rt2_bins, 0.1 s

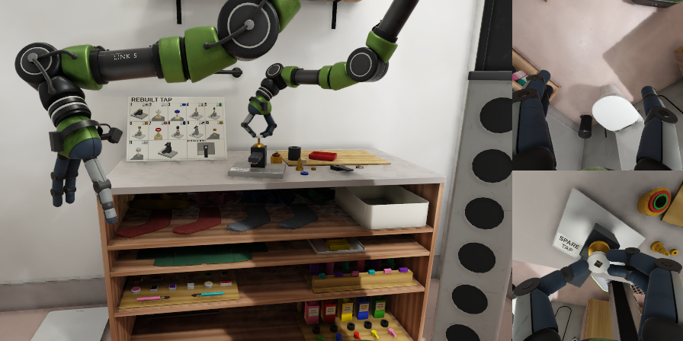R 634 -195 133, 2 3 -100, -45 -89 -3, 22, tips 0 -20 129, 12 19 130, -12 20 130. L 443 593 129, 0 0 -100, -100 0 0, 126, tips 0 75 145, 12 -74 147, -12 -74 147. Base. Camera -142 906 344, 56 -79 -24, -81 -58 1

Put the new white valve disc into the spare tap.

0 128 128 127 128 128 128 240 128 128 128 128 128 128 128 128 128 128 128 128 128 128 128 0 128 128 128 128 128 128 128 128 128 128 128 128
